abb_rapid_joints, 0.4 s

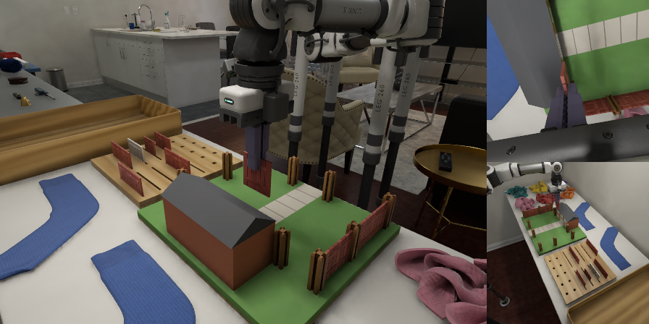R joints -61 101 89 80 79 93 75, 794 199 192, 0 0 -100, -100 9 0, 3. Torso joints 602. Base. Camera 1141 483 406, -67 -60 -43, -67 74 0
MoveAbsJ [-60.6,100.9,88.8,80.3,79.2,92.8,74.8], vmax, fine, tool0;
g_MoveTo 2.8;
Set_torso [601.6];
Set_base [0.0,0.0,0.0];

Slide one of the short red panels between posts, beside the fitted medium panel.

MoveAbsJ [-60.8,99.1,90.6,67.7,81.4,92.7,87.8], vmax, fine, tool0;
g_MoveTo 0.0;
